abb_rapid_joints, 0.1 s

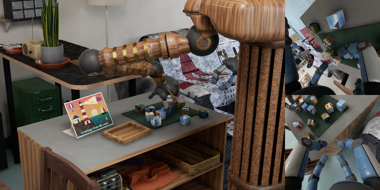R joints 48 21 -29 109 58 -116 92, 623 -281 133, 17 62 -77, 22 -78 -58, 51, tips 0 -35 179, 35 0 179, 0 35 179, -35 0 179. L joints 59 79 -117 128 52 -36 27, 562 55 110, 29 -60 -75, -47 59 -66, 46, tips 0 33 163, 146 0 158, 0 -33 163, -143 0 160. Torso joints 424. Base. Camera -1192 1175 857, 84 -44 -33, -47 -88 0
T_ROB_R: MoveAbsJ [47.7,21.3,-29.4,108.6,58.0,-115.5,92.2], vmax, fine, tool0;
T_ROB_R: g_MoveTo 50.8;
T_ROB_R: Set_thumb [0.0,-35.4,178.8];
T_ROB_R: Set_index [35.0,0.0,179.0];
T_ROB_R: Set_middle [0.0,35.1,179.0];
T_ROB_R: Set_ring [-35.0,0.0,179.0];
T_ROB_L: MoveAbsJ [59.1,79.0,-117.0,128.0,51.8,-35.8,27.2], vmax, fine, tool0;
T_ROB_L: g_MoveTo 45.9;
T_ROB_L: Set_thumb [0.0,32.5,163.0];
T_ROB_L: Set_index [145.8,0.0,157.5];
T_ROB_L: Set_middle [0.2,-33.0,162.5];
T_ROB_L: Set_ring [-143.5,0.0,159.9];
Set_torso [423.6];
Set_base [0.0,0.0,0.0];

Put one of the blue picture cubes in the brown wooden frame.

T_ROB_R: MoveAbsJ [47.7,21.4,-29.4,108.5,58.0,-115.5,92.2], vmax, fine, tool0;
T_ROB_R: g_MoveTo 51.2;
T_ROB_R: Set_index [35.4,0.0,179.2];
T_ROB_R: Set_middle [0.0,35.4,179.1];
T_ROB_R: Set_ring [-35.4,0.0,179.1];
T_ROB_L: MoveAbsJ [57.4,79.5,-114.3,127.9,52.4,-48.6,37.4], vmax, fine, tool0;
T_ROB_L: g_MoveTo 45.7;
T_ROB_L: Set_thumb [0.0,32.3,163.0];
T_ROB_L: Set_index [146.1,0.0,158.1];
T_ROB_L: Set_middle [0.2,-33.1,162.5];
T_ROB_L: Set_ring [-146.5,0.0,157.5];
Set_base [0.1,0.0,0.0];
